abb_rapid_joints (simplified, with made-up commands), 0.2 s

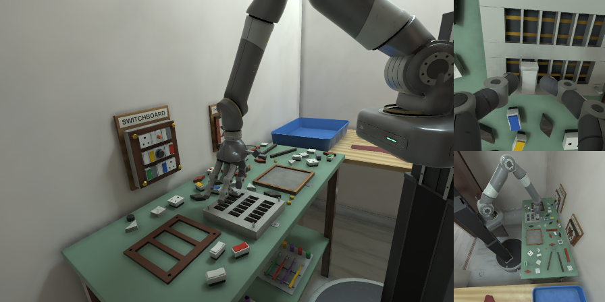R joints 9 44 -12 113 22 30 -105, 532 -149 893, 4 6 -100, 61 79 7, 26, tips 0 -26 175, 30 113 166, 0 23 178, -30 113 166. Torso joints 870. Base. Camera 532 602 1291, 2 -94 -33, -100 0 -8
MoveAbsJ [9.1,43.8,-12.4,112.9,21.7,29.8,-104.8], v10, fine, tool0;
g_MoveTo 25.7;
Set_thumb [0.0,-25.5,175.4];
Set_index [30.3,113.4,166.2];
Set_middle [0.0,23.5,177.6];
Set_ring [-30.3,113.4,166.2];
Set_torso [870.4];
Set_base [0.0,0.0,0.0];

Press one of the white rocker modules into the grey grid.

MoveAbsJ [6.1,42.7,-15.5,113.0,22.2,32.1,-98.6], v80, fine, tool0;
g_MoveTo 28.1;
Set_thumb [0.0,-27.0,175.3];
Set_index [30.3,123.5,158.3];
Set_middle [0.0,23.9,177.5];
Set_ring [-30.3,123.4,158.3];
